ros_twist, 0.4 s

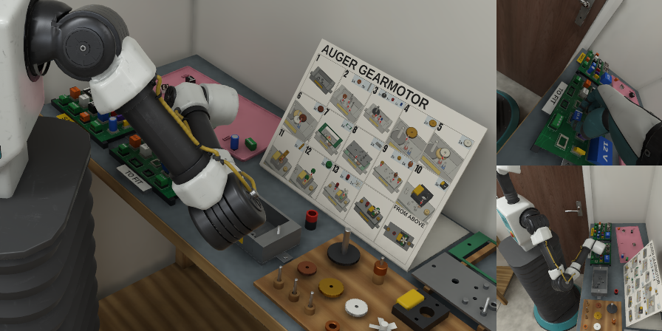R 333 -261 41, -2 7 -100, 73 68 4, 5, tips 15 33 124, 15 62 125, 7 44 65, -10 43 58, -22 41 53. Base. Camera -1056 -419 1039, 81 0 -58, 4 -100 6

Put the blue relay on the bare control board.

twist: {linear: {x: -0.007, y: -0.004, z: -0.035}, angular: {x: -0.02, y: 0.04, z: 0.01}}
gripper: {position: 0.000}
thumb: {thumb_x: 0.000, thumb_y: 0.000, thumb_z: 0.000}
index: {index_x: 0.000, index_y: 0.000, index_z: 0.000}
middle: {middle_x: 0.000, middle_y: 0.002, middle_z: 0.000}
ring: {ring_x: 0.000, ring_y: 0.000, ring_z: 0.000}
little: {little_x: -0.003, little_y: 0.001, little_z: -0.002}
cmd_vel: {linear: {x: 0.000, y: 0.000}, angular: {z: 0.000}}
